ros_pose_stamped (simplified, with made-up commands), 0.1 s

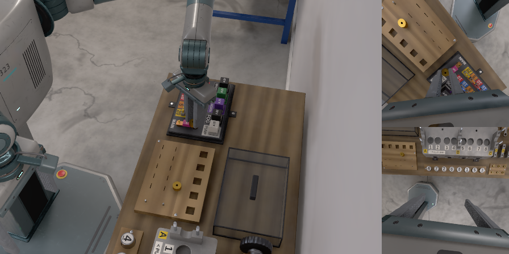R 382 -365 316, 0 0 -100, 0 -100 0, 128. L 532 168 59, 0 -1 -100, -89 46 0, 22. Camera 798 -664 1085, -20 60 -77, 95 32 0
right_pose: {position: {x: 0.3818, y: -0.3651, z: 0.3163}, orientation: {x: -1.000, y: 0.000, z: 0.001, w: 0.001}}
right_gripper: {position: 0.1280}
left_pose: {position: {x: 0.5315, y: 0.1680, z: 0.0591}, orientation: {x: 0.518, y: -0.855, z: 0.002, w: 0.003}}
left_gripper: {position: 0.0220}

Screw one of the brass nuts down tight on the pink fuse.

right_pose: {position: {x: 0.3818, y: -0.3650, z: 0.3162}, orientation: {x: -1.000, y: 0.000, z: 0.001, w: 0.001}}
left_pose: {position: {x: 0.5298, y: 0.1910, z: 0.0484}, orientation: {x: 0.691, y: -0.723, z: 0.003, w: 0.003}}
left_gripper: {position: 0.0000}
